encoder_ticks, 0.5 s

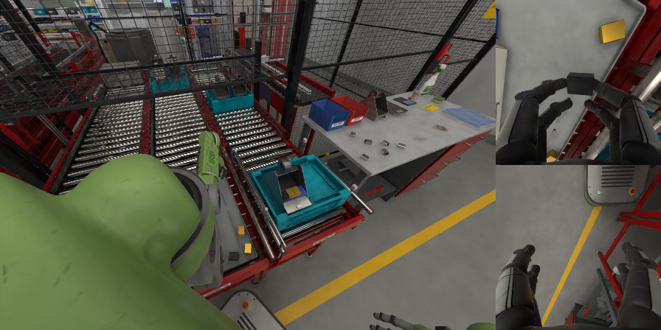R joints 19 -37 61 93 106 163 -3, 354 -291 98, 0 0 -100, 0 100 0, 126, tips 18 -74 147, 18 74 147, -18 74 147, -18 -74 147. L joints 50 4 72 19 142 116 -92, 402 574 76, 1 0 -100, 100 -6 1, 31, tips 19 23 146, 18 -24 147, -18 -17 145, -18 18 145. Torso joints 725. Base. Head 43 46. Camera 91 57 773, 51 47 -72, 68 -73 0
2266,1630,2747,3109,3256,3908,2014,126,18,-74,147,18,74,147,-18,74,147,-18,-74,147,2615,2098,2866,2260,3665,3365,1006,31,19,23,146,18,-24,147,-18,-17,145,-18,18,145,725,0,0,2048,2537,2569

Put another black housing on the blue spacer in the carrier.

2266,1630,2747,3109,3256,3908,2014,126,18,-74,147,18,74,147,-18,74,147,-18,-74,147,2537,2168,2966,2237,3560,3568,1128,17,18,18,145,18,-17,145,-18,-16,145,-18,18,145,724,0,0,2048,2537,2569
